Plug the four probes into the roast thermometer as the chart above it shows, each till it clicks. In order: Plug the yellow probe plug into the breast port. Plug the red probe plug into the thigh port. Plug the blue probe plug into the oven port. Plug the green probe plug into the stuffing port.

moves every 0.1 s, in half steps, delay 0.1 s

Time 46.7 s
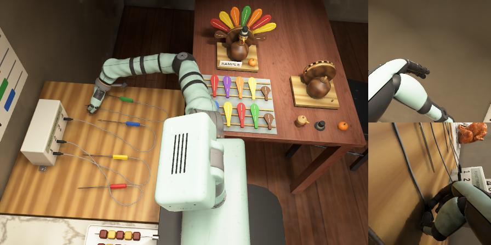C558 R420767434450586512477500403001t514529589i515549590m505537560e515710446 L426656270437533570577530556080t513510603i518411604m503411605e516652193

R502478500t501506498
R499460492t501505498i501495498m500500497
R497448478500496500500t501503499i501497499
R493440461500492498500t501502499i500498499m500500497e486466500
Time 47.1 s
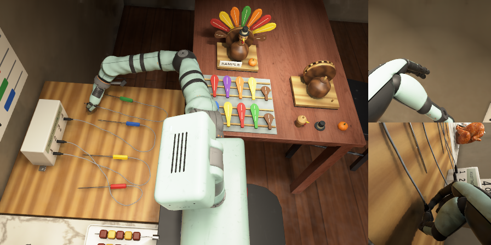C558 R419760432450586511478500402001t514529590i516548591m505537557e515706446 L426656270437533570577530556080t513510603i518411604m503411605e516652193

R489438443500488498500
R485450425500484498500
R481472412500482498500t500503499i500497499
R479494412500484498500
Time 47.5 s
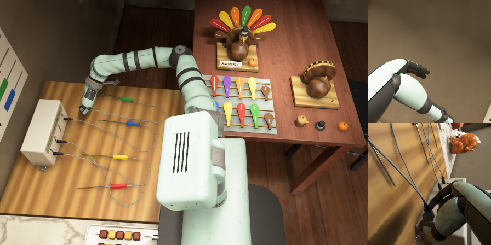C558 R416751416450586506489501401001t515529590i515548591m505537555e509703445 L426656270437533570577530556080t513510603i518411604m503411605e516651194

R482516420498486498500
R484528434498490498500
R481528448
R479520464
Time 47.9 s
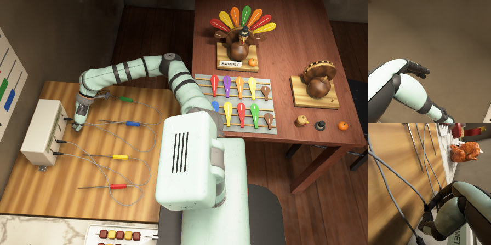C558 R411756401451587502496500400001t515529590i515548591m505537555e501710442 L426656270437533570577530556080t513510603i518411604m503411605e516651194

R475510481
R481504492
R492498497
hold
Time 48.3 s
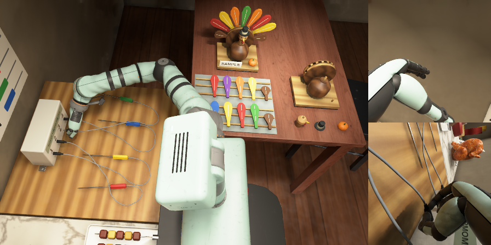C558 R407758399451587502496500400001t515529590i515548591m505537555e497713439 L426656270437533570577530556080t513510603i518411604m503411605e516651193

hold
hold
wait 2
R502498502
hold
